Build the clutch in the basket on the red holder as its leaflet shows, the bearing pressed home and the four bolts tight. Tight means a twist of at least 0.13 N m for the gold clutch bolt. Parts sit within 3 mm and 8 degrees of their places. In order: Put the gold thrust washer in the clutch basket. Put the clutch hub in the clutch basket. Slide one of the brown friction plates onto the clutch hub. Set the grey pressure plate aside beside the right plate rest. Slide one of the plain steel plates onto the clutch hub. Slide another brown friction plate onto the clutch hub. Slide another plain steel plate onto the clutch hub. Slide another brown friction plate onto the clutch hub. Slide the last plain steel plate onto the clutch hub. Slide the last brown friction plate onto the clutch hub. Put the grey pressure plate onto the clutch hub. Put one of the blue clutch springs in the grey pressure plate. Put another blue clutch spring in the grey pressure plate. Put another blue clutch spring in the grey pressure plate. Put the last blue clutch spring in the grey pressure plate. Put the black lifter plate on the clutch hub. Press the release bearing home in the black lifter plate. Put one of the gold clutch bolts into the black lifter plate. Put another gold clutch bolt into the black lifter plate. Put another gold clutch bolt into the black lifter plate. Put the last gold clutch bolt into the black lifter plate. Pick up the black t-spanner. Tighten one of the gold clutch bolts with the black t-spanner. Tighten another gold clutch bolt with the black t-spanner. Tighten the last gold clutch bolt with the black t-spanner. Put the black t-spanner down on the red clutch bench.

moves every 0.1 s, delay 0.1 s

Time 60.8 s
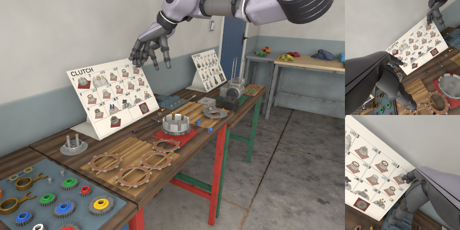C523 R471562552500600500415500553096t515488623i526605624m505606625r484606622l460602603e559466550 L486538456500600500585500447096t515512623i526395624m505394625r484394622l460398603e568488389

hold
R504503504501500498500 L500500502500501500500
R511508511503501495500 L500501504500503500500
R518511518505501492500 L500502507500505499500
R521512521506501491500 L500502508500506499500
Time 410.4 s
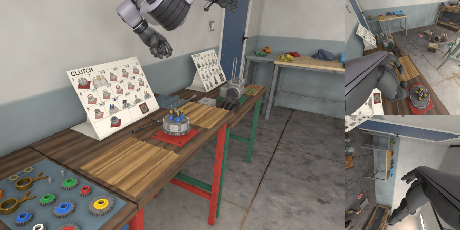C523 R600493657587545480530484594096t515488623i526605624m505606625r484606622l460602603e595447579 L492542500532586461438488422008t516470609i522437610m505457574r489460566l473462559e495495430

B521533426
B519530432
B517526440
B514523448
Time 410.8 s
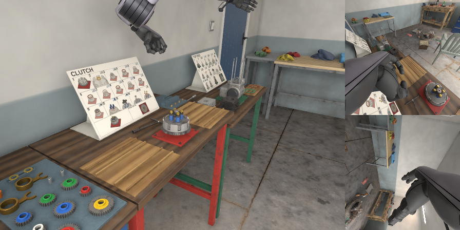C523 R624493654580545461550484585096t515488623i526605624m505606625r484606622l460602603e602447579 L484542525522586455422488438008t516470609i522437610m505457574r489460566l473462559e471495455

B511519457
B509516465
B507512474
B504506486
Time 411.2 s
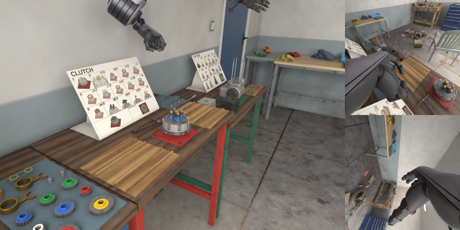C523 R639493649574545450561484577096t515488623i526605624m505606625r484606622l460602603e606447577 L482542540516586452415488449008t516470609i522437610m505457574r489460566l473462559e460495473

hold
hold
hold
hold
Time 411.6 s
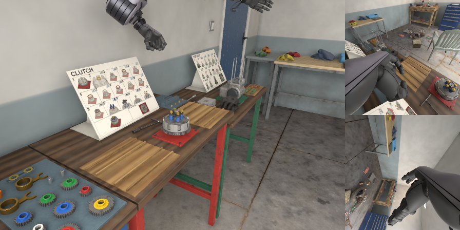C523 R641493648573545448563484576096t515488623i526605624m505606625r484606622l460602603e607447577 L482542543515586452414488451008t516470609i522437610m505457574r489460566l473462559e458495477

hold
L500510494502504501500
L501521487505509501500
L502533479507513501500
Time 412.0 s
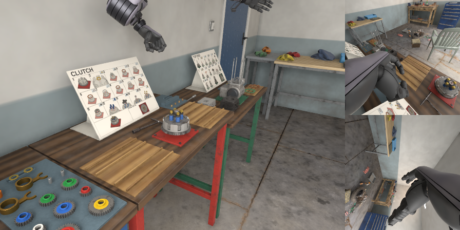C523 R641493648573545448563484576096t515488623i526605624m505606625r484606622l460602603e607447577 L482545542512588453412488455008t516470609i522437610m505457574r489460566l473462559e459496476

L501541475510516502500
L501544472511517501500
L501546470511518501500
L501547470511519500500
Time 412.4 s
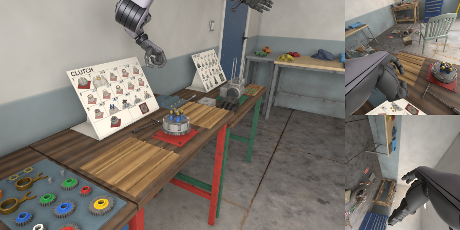C523 R641493648573545448563484576096t515488623i526605624m505606625r484606622l460602603e607447577 L482562531502594465404492475008t516470609i522437610m505457574r489460566l473462559e467500468

L502548470512519499500
L501547471512519499500
L500547471511519498500
L500546471511519497500
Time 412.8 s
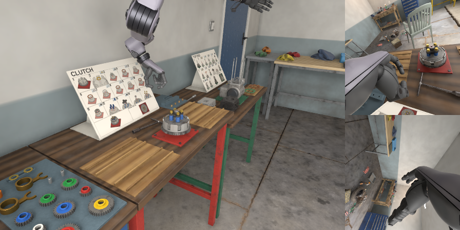C523 R641493648573545448563484576096t515488623i526605624m505606625r484606622l460602603e607447577 L482584519496598482400496502008t516470609i522437610m505457574r489460566l473462559e477503461

L499546471511518497500
L499546473509517496500
L500542479507514496500
L499535488505509498500
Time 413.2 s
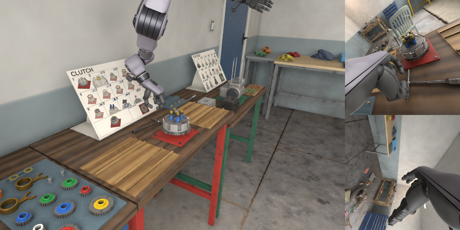C523 R641493648573545448563484576096t515488623i526605624m505606625r484606622l460602603e607447577 L482604507499600496404500527008t516470609i522437610m505457574r489460566l473462559e484506461

L500524494503504500500
L500513499
hold
hold
